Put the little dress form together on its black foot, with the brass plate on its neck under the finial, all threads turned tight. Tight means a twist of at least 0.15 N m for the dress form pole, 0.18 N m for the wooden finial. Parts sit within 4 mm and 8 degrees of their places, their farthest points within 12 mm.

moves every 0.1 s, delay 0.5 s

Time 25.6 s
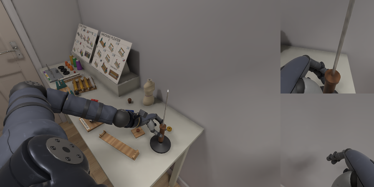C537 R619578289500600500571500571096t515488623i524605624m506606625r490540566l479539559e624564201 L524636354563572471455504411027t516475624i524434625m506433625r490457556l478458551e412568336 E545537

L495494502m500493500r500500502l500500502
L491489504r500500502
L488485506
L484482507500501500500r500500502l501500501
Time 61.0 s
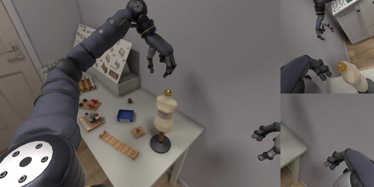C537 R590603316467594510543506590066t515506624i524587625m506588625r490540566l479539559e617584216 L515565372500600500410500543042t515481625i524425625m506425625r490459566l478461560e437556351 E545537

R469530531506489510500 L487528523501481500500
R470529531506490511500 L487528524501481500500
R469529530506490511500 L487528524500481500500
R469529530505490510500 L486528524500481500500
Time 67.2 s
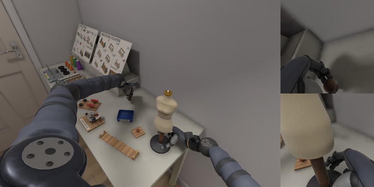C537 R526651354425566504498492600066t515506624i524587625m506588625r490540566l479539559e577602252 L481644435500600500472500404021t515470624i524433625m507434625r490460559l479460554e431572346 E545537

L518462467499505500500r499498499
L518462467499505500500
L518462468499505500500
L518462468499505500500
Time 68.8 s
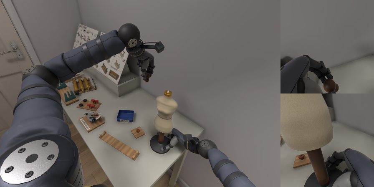C537 R526654355425566505498491600067t517505624i524587625m507587625r490540566l479539559e574603253 L508574385500600500449500414021t515470624i524434625m507435625r490457556l478458551e424557345 E545537

Rt494502500m498500500 L519497466500504501500
Rt493502500 L515501473500503500500
Rm497500501 L510502483
Rt492502500 L506502492
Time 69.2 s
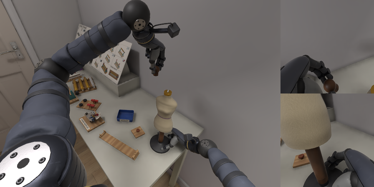C537 R526654355425566504498491600067t518505624i524587625m508587625r490540566l479539559e573603254 L516561370500600500444501417021t515470624i524434625m507435625r490457556l478458551e433553350 E545537

Rm497499501 L503502498499501500500
Rt492502500 L500501501
hold
Rt492502500
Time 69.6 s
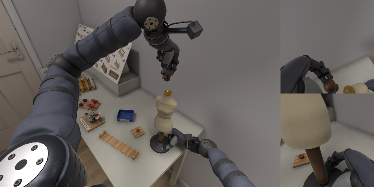C537 R526654355425566504498491600066t518506624i524587625m507588625r490540566l479539559e573603254 L523560357500600501440501420021t515470624i524434625m507435625r490457556l478458551e440552352 E545537

Rt491503499
L501501502
L501502503
Rt491503499 L501502504
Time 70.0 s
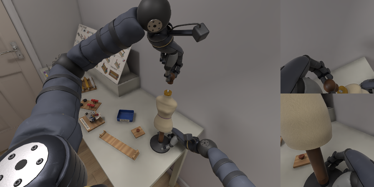C537 R526654355425566504498491600067t517506625i524587625m506587625r490540566l479539559e574603254 L525560354500600500439500421021t515470624i524434625m507435625r490457556l478458551e441551352 E545537

hold
Rt490503500
Rt490504500
hold
Rt489504499m499500500 L500502502
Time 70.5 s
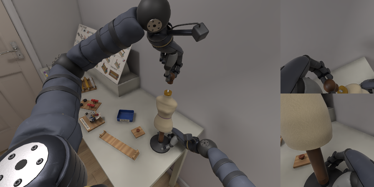C537 R526654355425566505498491600067t516505624i524587625m506587625r490540566l479539559e574603254 L525560354500600500439500421021t515470624i524434625m507435625r490457556l478458551e442552352 E545537

L500505502
L500509502
L500513502
Rm499499500 L499513501
Rt488504499 L499511501
L500507502
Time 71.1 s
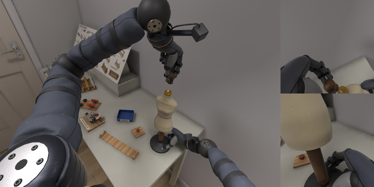C537 R526654355425566504498492600066t516506625i524587625m506588625r490540566l479539559e574603254 L525560355500600500439500421021t515470624i524434625m507435625r490457556l478458551e441552352 E545537

L500503502
Le498496499
hold
Rt487505499
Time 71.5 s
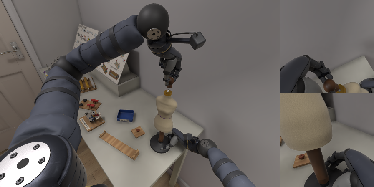C537 R526654355425566504498492600067t516506624i524587625m506588625r490540566l479539559e574603254 L525565354500600500439500421021t515470624i524434625m507435625r490457556l478458551e439554352 E545537

Rm499499501
hold
L500502502
L500503502
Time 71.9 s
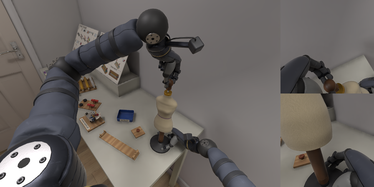C537 R526654355425566504498492600067t516506624i524587625m506588625r490540566l479539559e574603254 L525567354500600500439500421021t515470624i524434625m507435625r490457556l478458551e438553351 E545537

L500504502
L500505502
Rt487506498 L500506502t501488497i499504499m499507497
Rm500499500
hold
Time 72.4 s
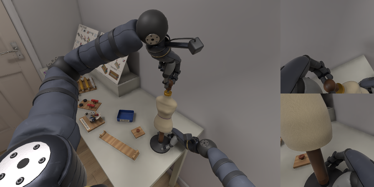C537 R526654355425566504499492600067t516506625i524587625m506588625r490540566l479539559e574603254 L525567354500600500439500421021t515470624i524434625m507435625r490457556l478458551e438554351 E545537

hold
Rt486506499 L500503502
L500504502
hold
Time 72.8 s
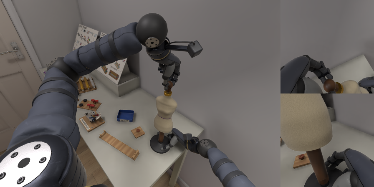C537 R526654355425566504499492600067t516506624i524587625m506588625r490540566l479539559e574603254 L524569354500600500439500421021t516470624i524433625m506435625r490457556l478458551e437554351 E545537

Rm499498501
hold
hold
L501502502500523500500
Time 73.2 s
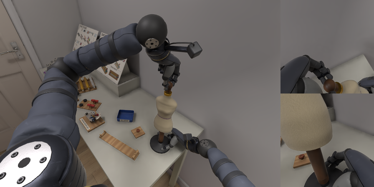C537 R526654355425566504499492600067t516506624i524587625m506588625r490540566l479539559e574603254 L524569354500600500439500421021t516470624i524433625m506435625r490457556l478458551e437554351 E545537

L501502502500546500500
Rt486506498m500498500 L500502502499555500500
L500502502499556500500
L501502502500557500500t499489497i500505499m500506498
Rt486507499m499498500 L501502501500558499500
L501502501499558500500e530504511
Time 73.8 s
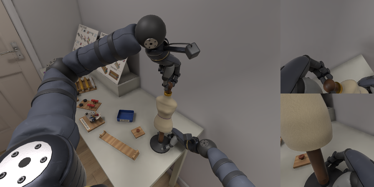C537 R526654355425566504499492600066t515506624i524587625m506588626r490540566l479539559e574603254 L524569354499600500423500436020t516470624i524433625m506436625r490457556l478458551e432556350 E545537

L501502501499559500500
L501502500499559500500
L500502500500558500500e548496509
Re498504498 L500502500500548501500e537485505
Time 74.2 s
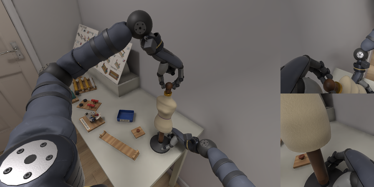C537 R526654355425566504499492600067t515506624i524587625m507588626r490540566l479539559e574603254 L524569355499600501401499515020t516470624i524433625m506435625r490457556l478458551e434559350 E545537

L500502500500536501500e521476501
Rt487507498m499497499 L500502500500530501500e511465498
L499502501500528501500e510456496
L500502501500527501500e510451492
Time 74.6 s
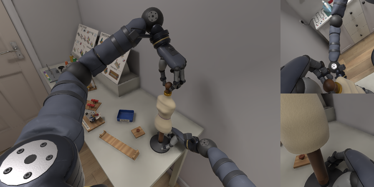C537 R526653355425566504498492600067t515506624i524587625m506588625r490540566l479539559e574603254 L525569354501600500447501585020t515470624i524434625m505435625r490457556l478458551e453559354 E545537

Rt487507499 L500502501500527501500e513449488
Rm499497500 L499502501500528500500e518450485
Rt488508499 L499502502500529500500e519454482
L499502502501533501500t500493498i500502500m500503499e524455477
